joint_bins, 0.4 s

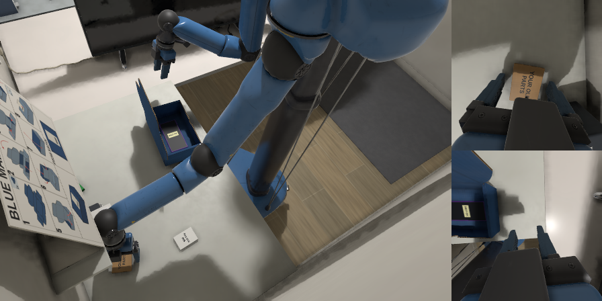R joints 4 -12 127 7 -105 -32, 384 -208 943, 18 11 -98, 51 -86 0, 42. L joints 27 24 59 -11 -78 66, 518 487 816, -1 21 -98, 100 2 0, 89. Torso joints 759. Base. Camera 324 724 1877, -15 -50 -85, -99 11 11

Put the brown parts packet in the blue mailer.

128 128 128 128 128 128 115 128 128 129 128 128 129 151 128 128 128 128
